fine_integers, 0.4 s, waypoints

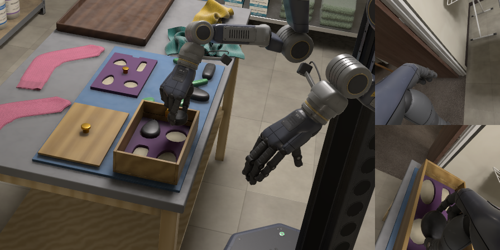R 407 -144 97, 0 0 -100, 76 65 0, 34, tips 15 14 124, 15 80 125, 6 45 63, -10 42 56, -22 42 51. L 397 334 284, 0 0 -100, -100 0 0, 96, tips 15 12 123, 21 -106 124, 4 -106 125, -13 -107 122, -28 -104 102. Base. Camera 961 1121 1025, -34 -75 -57, -93 36 8
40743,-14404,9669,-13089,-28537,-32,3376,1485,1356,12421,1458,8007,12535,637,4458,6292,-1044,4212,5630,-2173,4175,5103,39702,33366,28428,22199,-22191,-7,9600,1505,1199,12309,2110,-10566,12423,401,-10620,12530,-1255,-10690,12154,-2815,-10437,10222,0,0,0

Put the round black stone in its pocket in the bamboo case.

40632,-14420,5067,-13098,-28542,-41,1861,1589,3124,12146,1627,6244,12257,638,4460,6284,-1020,4191,5628,-2088,4098,5173,39682,33349,28441,22208,-22201,-4,9600,1505,1199,12309,2111,-10566,12423,401,-10620,12530,-1255,-10690,12154,-2815,-10437,10222,6,2,0
